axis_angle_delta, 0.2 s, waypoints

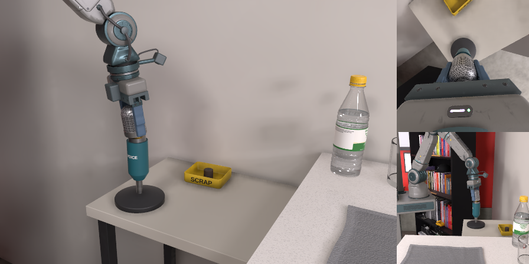R 395 -354 992, 10 -10 -99, -73 -68 0, 51. Camera -397 -623 1260, 94 14 -32, 15 -99 1

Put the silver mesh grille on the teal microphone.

position: 0.0 0.0 -0.6; gripper: 4.5
